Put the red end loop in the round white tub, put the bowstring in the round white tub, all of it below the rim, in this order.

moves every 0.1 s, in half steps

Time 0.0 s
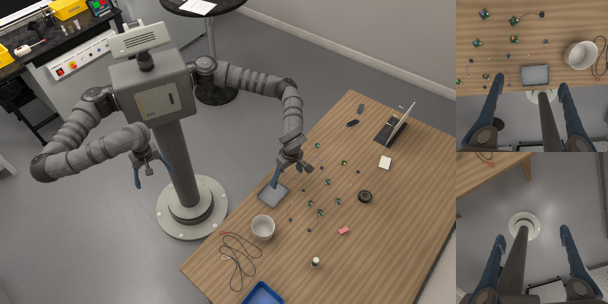C553 R409758415500600500416500446124e329711398 L542780424500600500416500446124e547731506

L500500500500500500487
R495498478498502495500 L479506483500508500500
R486498444496506489500 L447514458500518500474
R477496411495512484500 L419524433500528500500
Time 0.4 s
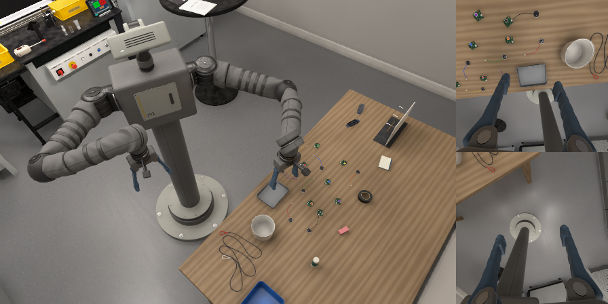C553 R408758411503600499415502448124e327711399 L538782420500600500413500450098e546732503

R472496395494514481500 L403528421500532500485
R472496390493514479500 L399530416500536500500
R471496387493514479500 L395530414500536500487
R470496385491514478500 L393530414500536500500e442530404
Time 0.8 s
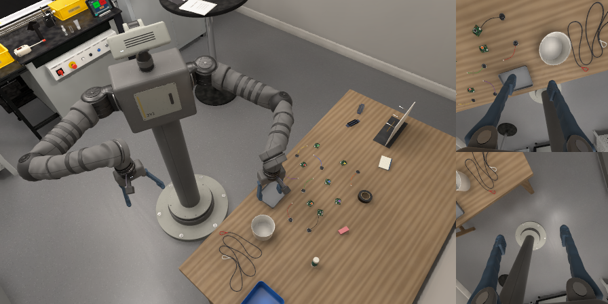C553 R403757393514599495412511454124e315714402 L521786407500600501405500468072e540735489

R470494385491514478500 L393530414500536500486e437532406
R469494386494514477500 L395530414498536499500
R470494385494514477500 L395528414498536499487
R469496386494514477500 L395530414498536499500
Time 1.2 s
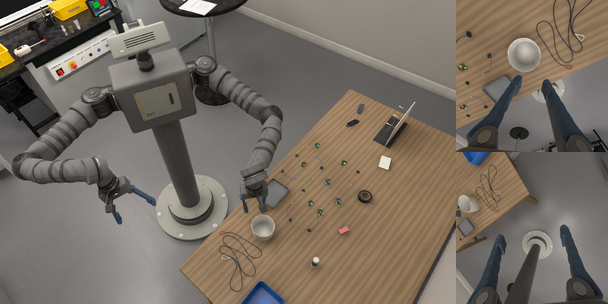C553 R398756375526596491410520460124e306718405 L505791394500600501401500488046e529740474

R470496385494514477500e471530514 L395530414498536499486
R475496407494510481500 L394532416498536499500
R484498443 L396534417497536501489
R493498474 L399542421497538501500
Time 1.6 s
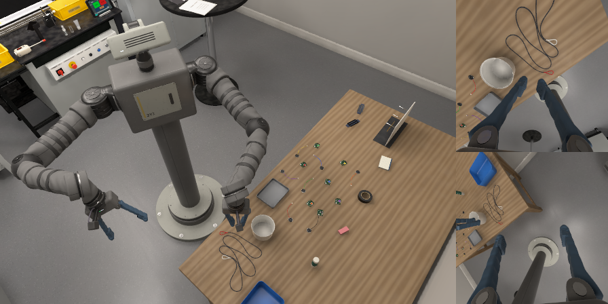C553 R395756362534593487411528464124e302721407 L488796380500600501400500508022e514742461

L406550424498540499490
R499500497498502499500 L412560430498540499500
L418568432498540499500
L436560448498532499500
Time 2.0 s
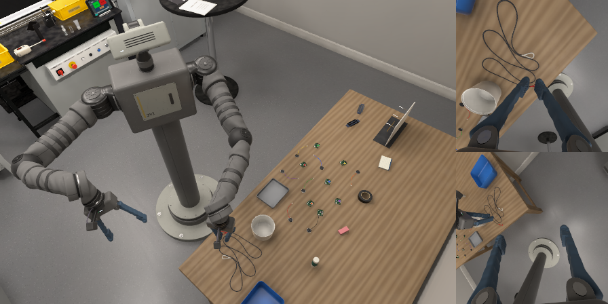C553 R394756361535593486411528465124e302722407 L473806369500600501404499529013e495745450

L461540467498522499500
hold
hold
hold
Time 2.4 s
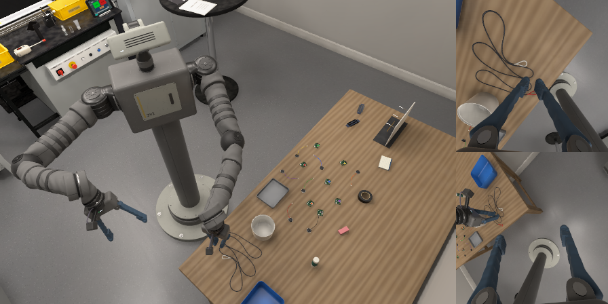C553 R394756361535593486411528465124e302722407 L470809366500600501407500536013e487746448

hold
L500506500
L500530500
L500558500
L500572500
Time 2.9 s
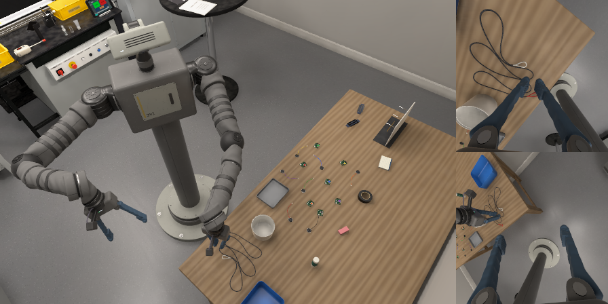C553 R394756361535593486411528465124e302722408 L470813366500600501407500536013e487747448

L501572498
L501560498
L501548498498500499495
hold
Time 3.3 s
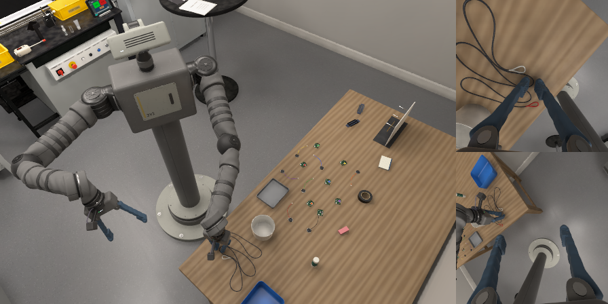C553 R394756361535593486411528465124e302722408 L470823366500600501407500536013e483751448

L500516500
L500506500
hold
hold
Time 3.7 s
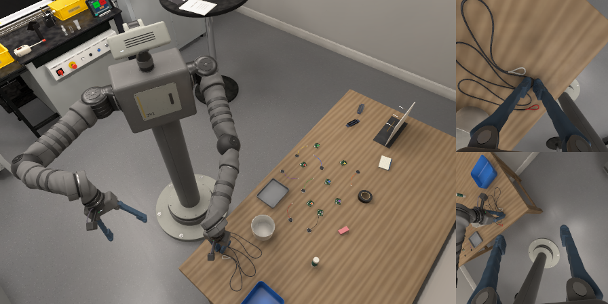C553 R394756361535593486411528465124e302722408 L470825366501600500407501536006e483752448

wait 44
L496504503502502501500
L486504506502520501500
L470504512502538501500
L453506519502548501500
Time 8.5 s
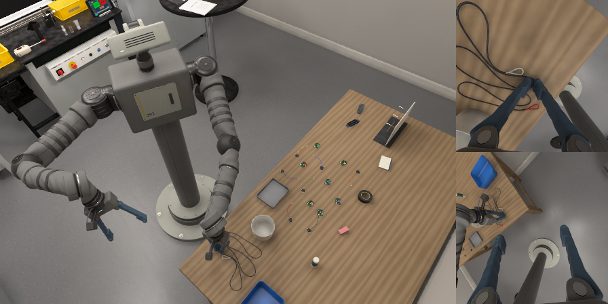C553 R394756361535593486411528465124e302722408 L468825367500600500410500544006e483752448

L440506522500550500500
L433506527500542500500
L430504528502532501500
L441504529502520501500
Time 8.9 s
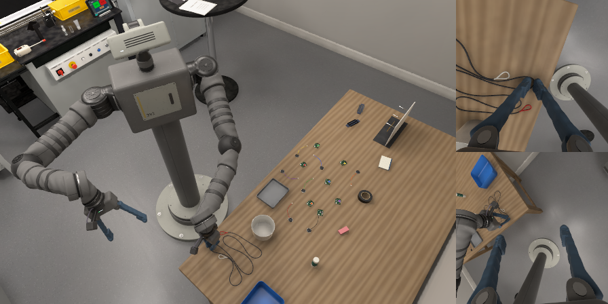C553 R394756361535593486411528465124e302722408 L459825370501600499423501563006e484756450

L453506528500512500500
L468506524492506489500
L479508519482502478500
L487508513475500470500
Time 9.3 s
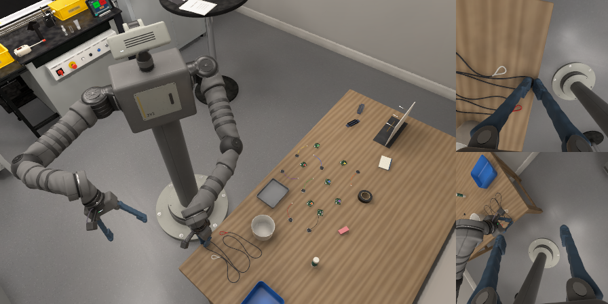C553 R394756361535593486411528465124e302722408 L453825373506600494426508567004e486759452

L488510512472500466500
L490512511470500465500
L492512507469500464500
L496510504467500463500
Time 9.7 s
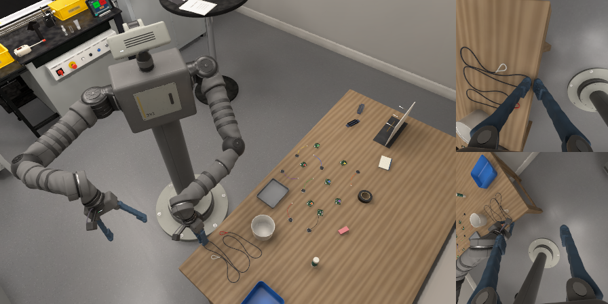C553 R394756361535593486411528465124e302722408 L452825374525594478430533563006e488762454

L496510503467500463500
L496508503467500463500
L496508503470500465494
L496508503478500476500
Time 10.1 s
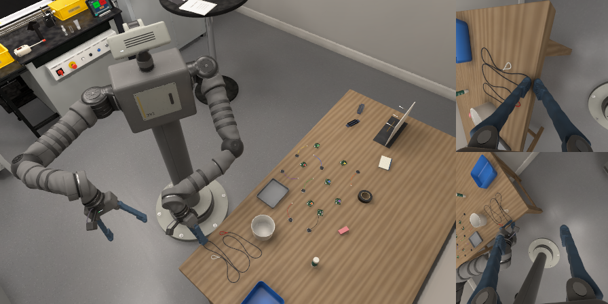C553 R394756361535593486411528465124e302722408 L452826374543582461439558555007e486765455

hold
hold
L498506504499500497500
hold
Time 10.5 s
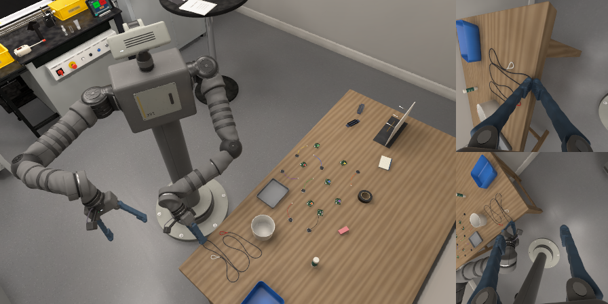C553 R394756361535593486411528465124e302722408 L452825374548576457443564551000e485766456

L499506502
L498492504
L498472504e509486496
L507448495e516474490
